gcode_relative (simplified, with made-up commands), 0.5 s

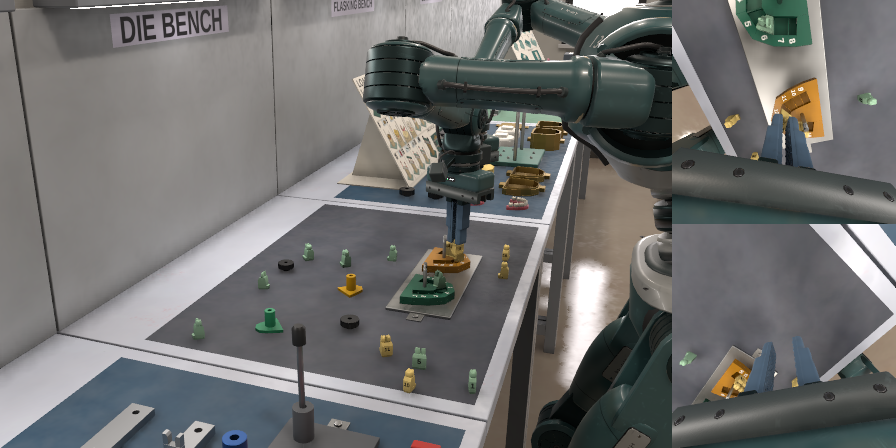R 340 -149 946, 0 0 -100, -63 -77 0, 22. L 323 16 928, 0 1 -100, 89 -45 -1, 6. Base. Camera 100 1180 1355, 34 -88 -33, -93 -36 -1

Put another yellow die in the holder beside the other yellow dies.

T2 G91 G1 X-0.7 Y-1.4 Z-14.6 A0.0 B0.0 C0.0 S0.2
